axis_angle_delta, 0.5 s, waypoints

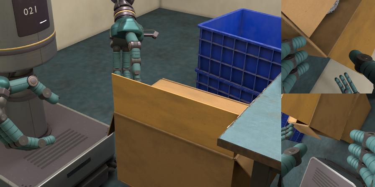R 488 -255 674, 40 72 -57, 36 -70 -62, 104, tips 0 -68 232, 37 64 235, 0 64 235, -37 64 235. L 531 110 679, 56 -55 -62, 52 -35 78, 104, tips 0 68 232, 37 -64 235, 0 -65 235, -37 -65 235. Camera 1294 -844 1294, -53 69 -49, 80 60 -1

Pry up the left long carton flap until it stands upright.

right position: 0.0 0.0 0.0; rotation: -0.92 -0.15 -0.37 0.1; gripper: 10.4; thumb: 0.0 0.0 0.0; index: 0.0 0.0 0.0; middle: 0.0 0.0 0.0; ring: 0.0 0.0 0.0
left position: 1.1 0.1 -0.3; rotation: 0.63 0.03 0.78 0.2; gripper: 10.4; thumb: 0.0 -0.1 0.0; index: 0.0 0.0 0.0; middle: 0.0 0.0 0.0; ring: 0.0 0.1 0.0
